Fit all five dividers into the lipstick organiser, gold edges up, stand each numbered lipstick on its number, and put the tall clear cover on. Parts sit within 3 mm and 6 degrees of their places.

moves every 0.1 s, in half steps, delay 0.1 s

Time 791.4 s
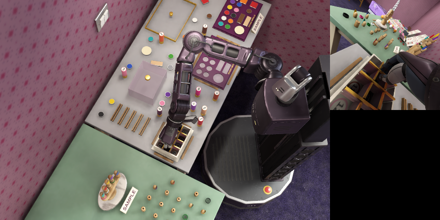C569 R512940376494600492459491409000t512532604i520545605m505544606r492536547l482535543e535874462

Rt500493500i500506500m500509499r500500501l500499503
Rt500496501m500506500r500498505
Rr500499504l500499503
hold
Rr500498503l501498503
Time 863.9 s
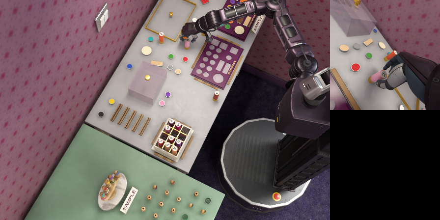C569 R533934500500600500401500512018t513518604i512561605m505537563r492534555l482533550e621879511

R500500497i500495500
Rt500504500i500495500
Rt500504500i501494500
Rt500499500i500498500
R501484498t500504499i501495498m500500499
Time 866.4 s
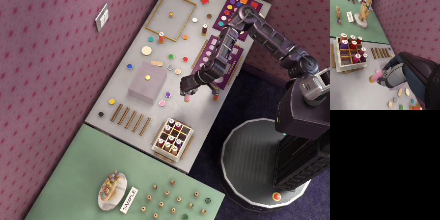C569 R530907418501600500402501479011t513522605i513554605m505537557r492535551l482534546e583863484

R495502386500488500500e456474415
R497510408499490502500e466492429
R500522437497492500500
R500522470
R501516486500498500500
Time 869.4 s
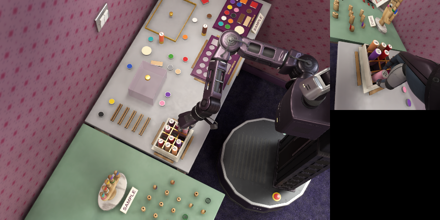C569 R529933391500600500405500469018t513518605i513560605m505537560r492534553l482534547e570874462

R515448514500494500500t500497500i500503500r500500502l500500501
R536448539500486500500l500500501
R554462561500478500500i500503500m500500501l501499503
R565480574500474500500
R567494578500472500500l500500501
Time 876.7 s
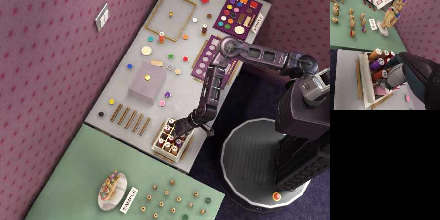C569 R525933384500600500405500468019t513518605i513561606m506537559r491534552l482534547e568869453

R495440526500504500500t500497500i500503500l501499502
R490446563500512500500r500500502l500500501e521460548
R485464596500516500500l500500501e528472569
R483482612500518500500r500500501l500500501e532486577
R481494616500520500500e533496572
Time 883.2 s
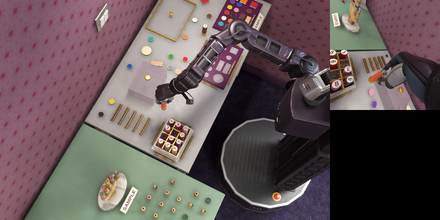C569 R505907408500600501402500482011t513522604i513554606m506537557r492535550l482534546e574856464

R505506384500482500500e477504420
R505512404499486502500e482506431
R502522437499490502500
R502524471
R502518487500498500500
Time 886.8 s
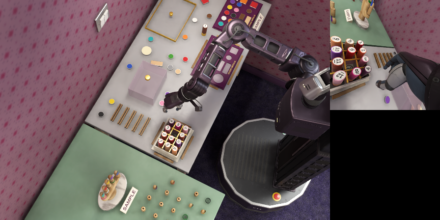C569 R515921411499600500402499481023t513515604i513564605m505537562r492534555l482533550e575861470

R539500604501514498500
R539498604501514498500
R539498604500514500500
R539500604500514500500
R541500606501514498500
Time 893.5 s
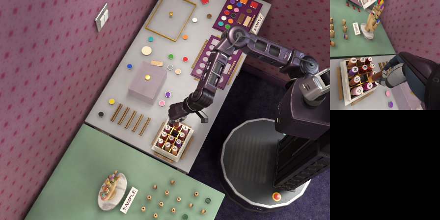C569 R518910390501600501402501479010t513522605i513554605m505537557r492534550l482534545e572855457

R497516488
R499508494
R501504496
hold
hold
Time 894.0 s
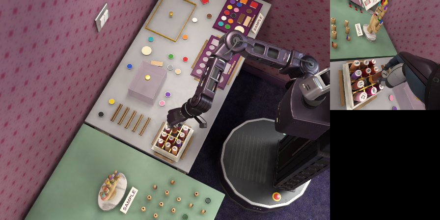C569 R517913387500600500403500477011t513522605i513554605m505537557r492534550l482534545e570857453

Ri500495499r500500501l500500501
hold
hold
hold
R506522499
R506544499
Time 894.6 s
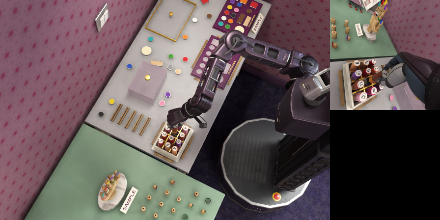C569 R517913387500600500403500477011t513523605i513554606m505537557r492534551l482534546e570857453

R504564501e492528497
R503568500
R503562500
R501548498
R501532498
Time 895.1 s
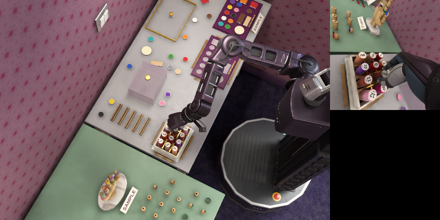C569 R518928388500600500403500477011t513523605i513554606m505537557r492534551l482534546e569864453

R501522498t500504499i501496499
R501508498502500501500t500501500i500499500
Rt500499500i500501500
Rt500497500i500503500
Rt500495500i500505500
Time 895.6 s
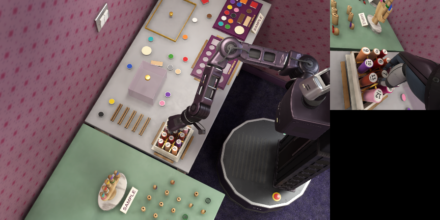C569 R518933388500600501403500477012t513522605i513555606m505537557r492534551l482534546e568868452

Rt500495500i500506500m500500502r500500502l500500501
Rt500498500i500503500r500499502l500499502
Rr500499502l500499502
Rt500501500m500500502r500500502l500499502
Rr500500502
Rm500500502l500500501
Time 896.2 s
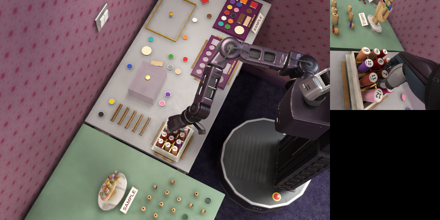C569 R518933388500600501403500477018t513518605i513561606m505537560r492534554l482533549e568868452

Rm500500502
R501488498
R501468498
R501454498m500500501
R503454500
R502466497
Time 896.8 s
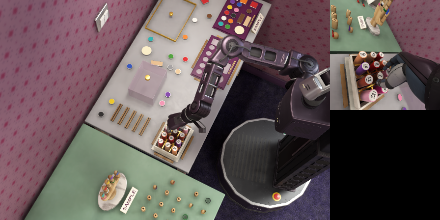C569 R518926388500600501403500477018t513518605i513561606m505537562r492533555l482533549e568864452

Rl501500501
R501496498
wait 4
Rt500497500i500504500m500500503
Rt500489501i502513501m499502517
Rt500479500i504522500m498519535
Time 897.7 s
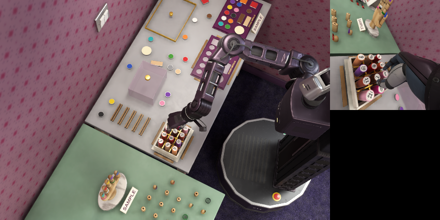C569 R518923388500600501403500477019t513518605i513561606m505536563r492533555l483533550e569862453

Rt500475498i504523498m500546538
Ri505516497m501546524
Rt500490498m502533507
Rm501516500
hold
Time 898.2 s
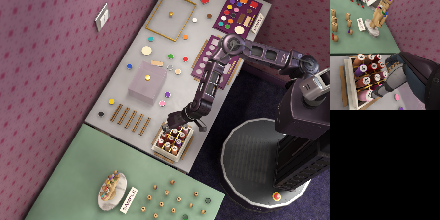C569 R518923388500600501403500477081t512491603i519589604m505582605r492533555l483533550e569862453

Ri501500500
hold
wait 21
R496474509
R489450524500504500500t500509501i500493501m500494500
R475446554500508500500t500516501i500484501m500488500
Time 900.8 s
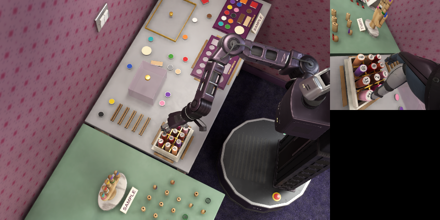C569 R517922388500600501403500477081t512490603i520589604m505589605r492533555l483533550e569861453

R462460581500510500500t500515501i500485501m500488500
R453478600500512500500t500512500i500488500m500488500
R450490607500512500500t500512500i500488500m500488500
R450498607500512500500t500507500i500495500m500488500
R448498606502514501500t500506500i500495500m500495500
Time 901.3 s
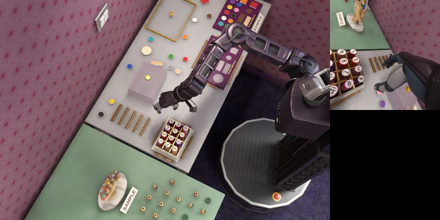C569 R508913409500600500401500486049t513509605i520569605m505572605r492533555l483533550e573859464

R450498603502514501500i500497500m500495500
R449498604502514501500t500504500m500499500l500500499
R450500603499512502500t500501500m500498500l499500500
R452500597499512502500t500504500i500497500m500498500l500500499
R466508572502510501500t500499500i499500500m500499500l500500501
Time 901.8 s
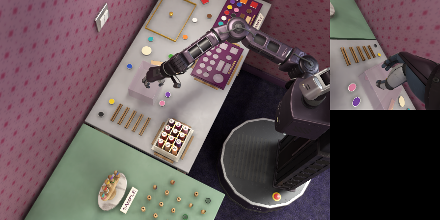C569 R494913436500600500400500497036t513516605i520564605m505565605r492533555l482533550e575864471

R478512546i500501500l501500500
R489514522502504501500i500501500
R494506508
R498502503
hold
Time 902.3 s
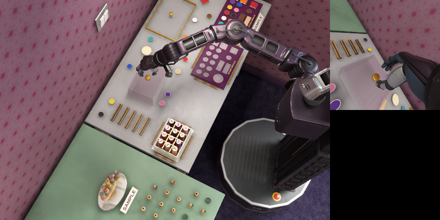C569 R488916448500600500400500503036t512515605i520564605m505564605r492533555l483533550e574867471

R501500498
hold
hold
R501520496
R501538496
R500548497
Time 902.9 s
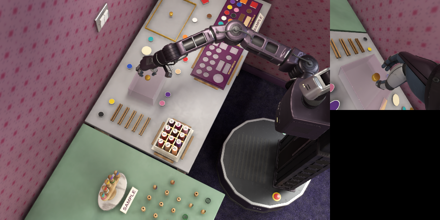C569 R488919448500600500400500503036t512515605i520563605m505564605r492533555l483533550e574868471

R500540497
R501528498
R501512498
R501504498
hold
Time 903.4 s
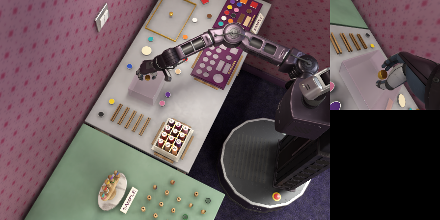C569 R487926448500600500400500503036t512515605i520563605m505564605r492533555l483533550e574873471

hold
Rt500505500i500495500m500495500
hold
Rt500505500i500495500m500495500
Rt500505500i500495500m500495500
Rt500504500i500495500m500495500
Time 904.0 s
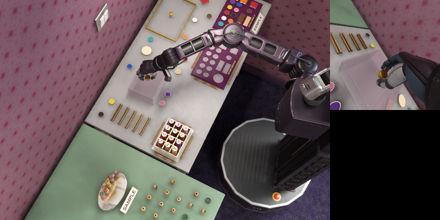C569 R487926448500600500400500503027t513519605i520559605m505559605r492533555l483533550e574873470

Rt500505500i500495500m500495500
Rt500499500i500494500m500495500
Ri500494500m500497500
Rt501507498i499497499m500498499
R502500497t501515496i499497498m500497498r499501498l500500498
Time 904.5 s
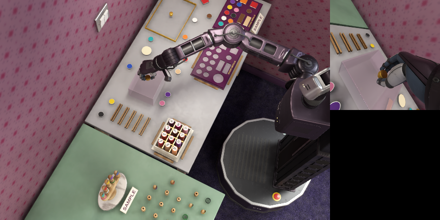C569 R487926448500600500400500503020t512520605i520552606m505553606r492533555l483533550e574873470

Rt501517496i499497498m500496498r500500497
Rt501512497m500496498l500500498
Rr500500498l500500498
Ri499494498r500500498
Rt501511497r500500498l501500498
Rm500495498r500500498
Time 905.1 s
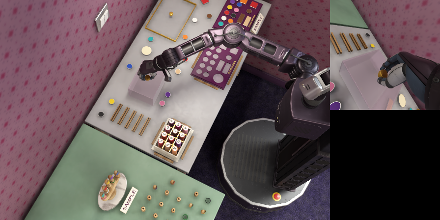C569 R487926448500600500400500503018t513523604i520553605m505554605r492533551l482533546e574873470

R501488498t501512497r500500498l500500498
R501470498m500494498r500500498l500500498
R501442498t501513496i499493498r500501498
R502416497500500500500t502515496m499493497l500501499
R508400483
R518402463r499501499
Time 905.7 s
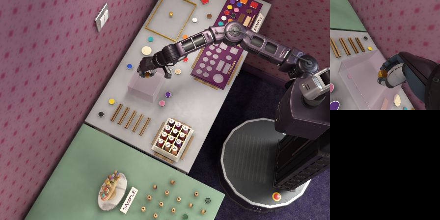C569 R487917448500600500400500503017t513524604i520553605m506554605r492534548l482533544e574868471

R528418436500502500500i499492498l500501499e507444488
R538444413e504446481
R544470398500502500500
R548486393501502498500
R548492393501504498500r500501499
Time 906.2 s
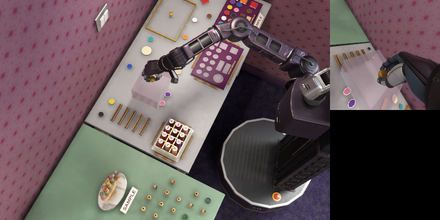C569 R494900432500600500400500504017t513524604i521553606m505553605r491535547l482535543e576855467

R549496392
R548498393500502500500
R549498392
R549498392500502500500
R548500393500504500500
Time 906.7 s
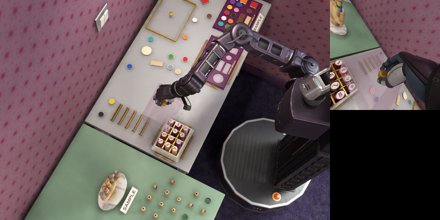C569 R507899405500600501400500507017t513524604i521553606m505553605r491536547l482535543e574849456

R542516404
R531540428
R520554457498500499500e484534475
R509550482e485540494
R504534495e489532502
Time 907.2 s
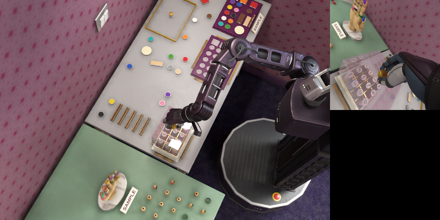C569 R516906384500600501400500509017t513524604i521553606m505553605r491536547l482535543e571851442

R503520500t500514496i498492497e492524504
R503508500e495516504
R503504500
hold
hold
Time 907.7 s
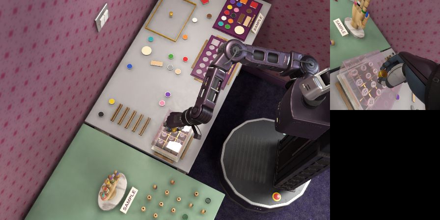C569 R516912384501600500400501508017t512524604i520553605m505553605r491536547l482535543e569857443

hold
hold
hold
hold
hold
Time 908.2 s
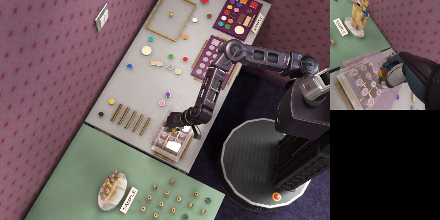C569 R516912384501600500400501508017t512524604i520553605m505553605r491536547l482535543e569857443

R503496500
hold
hold
R503498500
hold
R503500500500502503500
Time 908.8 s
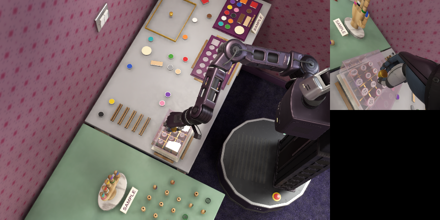C569 R516912384501600500400501508017t512524604i520553605m505553605r491536547l482535543e569857443

R501502498
R501506498500502503500
R503512500502502501500
R504516498
R504516498e496516499
